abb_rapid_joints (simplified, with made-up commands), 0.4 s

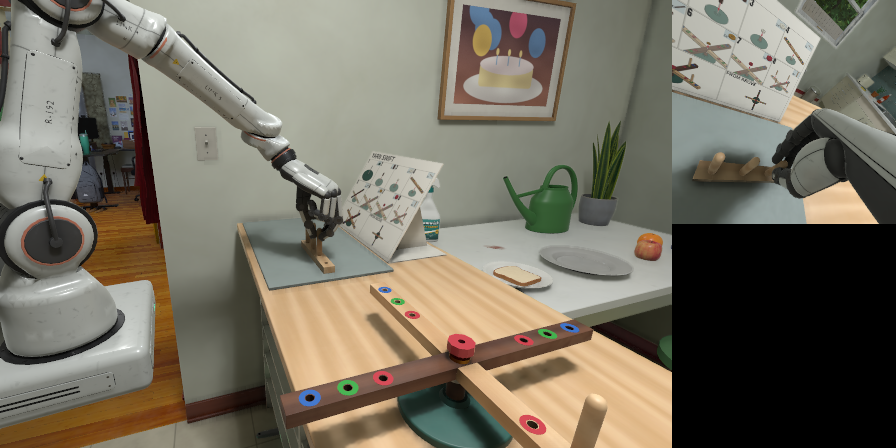R joints -25 6 118 -59 50 73, 585 135 92, 0 0 -100, 86 -50 0, 4, tips 22 53 176, 34 78 178, 9 78 178, -14 57 90, -30 56 81. Torso joints 471. Base. Camera 247 -666 367, 42 86 -28, 90 -43 1
MoveAbsJ [-24.8,6.0,117.8,-59.5,50.3,72.8], v10, fine, tool0;
g_MoveTo 3.7;
Set_thumb [21.8,52.7,176.2];
Set_index [33.9,77.7,178.5];
Set_middle [9.1,77.8,178.0];
Set_ring [-14.2,56.9,89.7];
Set_little [-30.0,56.2,80.6];
Set_torso [470.7];
Set_base [0.0,0.0,0.0];

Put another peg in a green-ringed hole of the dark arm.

MoveAbsJ [-21.5,2.6,116.0,-56.1,52.5,64.5], v150, fine, tool0;
g_MoveTo 0.0;
Set_thumb [23.3,66.2,172.0];
Set_index [32.0,69.2,175.7];
Set_middle [8.3,71.0,175.1];
Set_ring [-14.2,58.1,84.3];
Set_little [-29.5,57.8,76.4];
Set_base [0.0,0.1,0.0];
